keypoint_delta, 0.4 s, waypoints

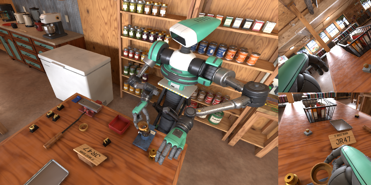R 56 636 499, 28 79 -55, -90 0 -44, 33, tips 15 13 124, 15 79 125, 6 43 64, -10 41 57, -21 41 52. L 123 552 272, -34 81 -47, 49 58 65, 46, tips 15 -16 124, 24 -77 125, 6 -77 125, -10 -40 66, -22 -39 59. Base. Camera 794, 4 62 78, 100 -6 0

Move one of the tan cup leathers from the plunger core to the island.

R441542450489500495515500507t500509499i500491499m500501499r500502499l500501499 L500500500497498497501503502t500500500i500500500r500500500 B500500500
